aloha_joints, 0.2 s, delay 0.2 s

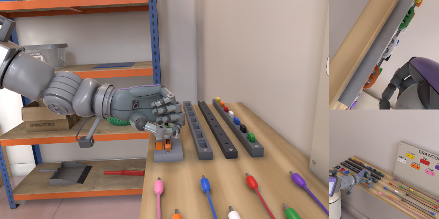R joints -25 57 40 -132 -28 57, 668 166 51, 80 -55 -24, 56 83 -3, 0, tips 17 40 103, 20 53 103, 7 34 79, -8 30 71, -17 31 63. Torso joints 697. Base. Camera 740 -242 212, -22 94 -28, 98 21 -5
[-0.428, 1.003, 0.040, -2.301, -0.495, 0.996, 0.00, 0.017, 0.040, 0.103, 0.020, 0.053, 0.103, 0.007, 0.034, 0.079, -0.008, 0.030, 0.071, -0.017, 0.031, 0.063, 0.697, 0.000, 0.000, 0.000]

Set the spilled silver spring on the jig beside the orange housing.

[-0.427, 0.987, 0.045, -2.319, -0.504, 1.018, 0.00, 0.018, 0.042, 0.102, 0.020, 0.052, 0.102, 0.007, 0.034, 0.079, -0.008, 0.029, 0.070, -0.017, 0.031, 0.064, 0.697, 0.000, 0.000, 0.000]
